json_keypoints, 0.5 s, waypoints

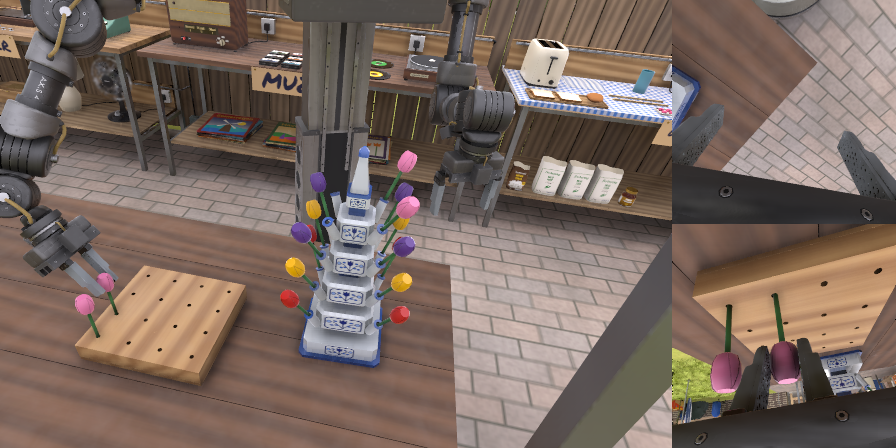R 417 -589 119, 33 53 -78, -87 49 -3, 26. L 440 125 222, 0 0 -100, 0 100 0, 110. Camera 1062 -361 691, -76 26 -59, 27 96 7
{"right": {"points": [377.1, -652.9, 212.4, 436.6, -600.0, 119.7, 396.6, -577.6, 118.2]}, "left": {"points": [439.7, 124.9, 342.5, 439.8, 190.0, 222.5, 439.8, 60.0, 222.5]}}

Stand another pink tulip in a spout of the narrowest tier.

{"right": {"points": [375.2, -633.9, 359.3, 430.8, -576.7, 267.4, 395.0, -559.4, 265.2]}, "left": {"points": [440.0, 125.0, 342.4, 440.0, 190.0, 222.4, 440.0, 60.0, 222.4]}}
